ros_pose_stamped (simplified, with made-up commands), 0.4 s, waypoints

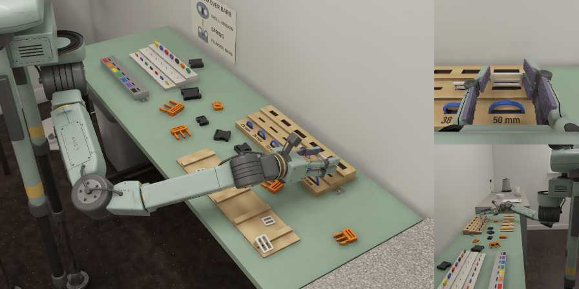R 836 -344 73, 93 28 -24, 29 -96 -1, 56. Base. Camera 306 -1285 901, 21 77 -60, 97 -26 0
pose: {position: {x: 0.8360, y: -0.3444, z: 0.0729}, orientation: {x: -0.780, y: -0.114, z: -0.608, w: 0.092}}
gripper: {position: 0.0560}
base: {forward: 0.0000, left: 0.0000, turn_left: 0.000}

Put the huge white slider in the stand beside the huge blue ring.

pose: {position: {x: 0.8363, y: -0.3437, z: 0.0658}, orientation: {x: -0.780, y: -0.114, z: -0.608, w: 0.093}}
gripper: {position: 0.0481}
base: {forward: 0.0000, left: -0.0001, turn_left: 0.000}
